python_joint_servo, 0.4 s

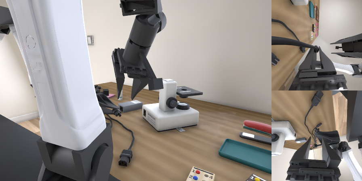R joints 12 -9 116 53 62 -36, 317 -189 970, 19 52 -83, -81 57 17, 38. L joints 47 34 133 -65 47 -92, 345 -124 906, 0 -99 -16, 11 -16 98, 15. Camera -53 -478 1102, 80 55 -24, 57 -82 1
right.servo_j([0.202, -0.161, 2.032, 0.932, 1.083, -0.623])
right.gripper.move(0.038)
left.servo_j([0.817, 0.594, 2.326, -1.135, 0.826, -1.610])
left.gripper.move(0.015)

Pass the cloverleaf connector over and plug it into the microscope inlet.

right.servo_j([0.196, -0.167, 2.032, 0.938, 1.082, -0.624])
left.servo_j([0.817, 0.595, 2.326, -1.135, 0.836, -1.596])
left.gripper.move(0.005)
